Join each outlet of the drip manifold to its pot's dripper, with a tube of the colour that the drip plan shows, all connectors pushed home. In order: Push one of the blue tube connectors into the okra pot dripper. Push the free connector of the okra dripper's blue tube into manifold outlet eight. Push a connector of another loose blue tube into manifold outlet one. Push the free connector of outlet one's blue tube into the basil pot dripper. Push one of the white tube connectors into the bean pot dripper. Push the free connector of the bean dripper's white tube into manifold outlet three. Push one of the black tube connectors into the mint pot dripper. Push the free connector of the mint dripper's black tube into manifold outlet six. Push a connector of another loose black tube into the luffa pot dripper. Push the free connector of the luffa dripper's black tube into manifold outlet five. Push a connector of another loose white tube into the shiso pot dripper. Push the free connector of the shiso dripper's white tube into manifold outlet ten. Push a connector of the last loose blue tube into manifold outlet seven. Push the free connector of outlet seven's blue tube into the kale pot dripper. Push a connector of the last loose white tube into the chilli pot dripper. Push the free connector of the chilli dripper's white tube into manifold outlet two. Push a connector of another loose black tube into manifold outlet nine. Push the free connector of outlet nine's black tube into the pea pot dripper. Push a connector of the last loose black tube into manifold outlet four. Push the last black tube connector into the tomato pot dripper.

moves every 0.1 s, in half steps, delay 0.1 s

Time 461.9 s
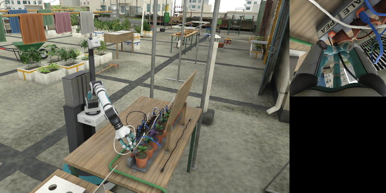C524 R484716531552582477575443465004t500493638i509497644m509507642r490508642l490495645e410657638

hold
R500508502
R499520504500500498500
R499522504
R500516502
R500512502
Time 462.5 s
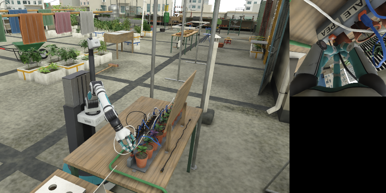C524 R484720531553582478574443465004t500493638i509497644m509507642r490508642l490495645e410657638

R499514504
R500514502
R502518500
R504516499
hold
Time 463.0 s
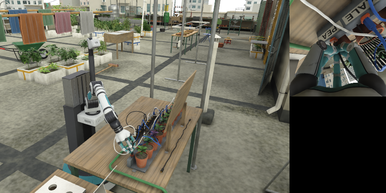C524 R484723531553582477574443465005t500494638i509497644m509507643r490508642l490495645e410657637

Rt500519483
hold
R502512500
R504520499
R505528497
R507536497
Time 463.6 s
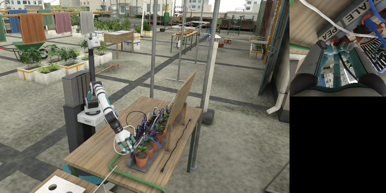C524 R484723531553582477574443465005t500494638i509497644m509507643r490508642l490495645e410657637

R509544496
R511550496
R511550494m473468457l544516449
R511552494
hold
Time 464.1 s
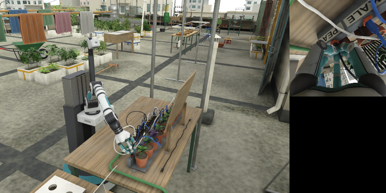C524 R484725531553581476573441466005t500494637i509498644m509507643r490509642l490496645e410658637

hold
R507534495
R505518497t500518485i458513452m473468458l543515450
R503512497t500511492i467510468m479476472r521477473l534512466
R500508498t500494503i492502492m493496494r507495494l509504491
